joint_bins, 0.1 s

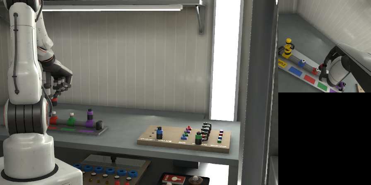R joints -54 -2 121 -39 36 37, 402 412 130, 0 -1 -100, 87 49 0, 7, tips 25 46 154, 25 85 157, 9 64 89, -15 61 79, -31 60 72. Torso joints 459. Base. Camera -445 -993 472, 69 70 -19, 71 -70 1

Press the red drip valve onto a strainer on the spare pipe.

128 128 128 128 128 128 0 128 128 128 128 128 128 128 128 128 128 128 128 128 128 128 128 128 128 128
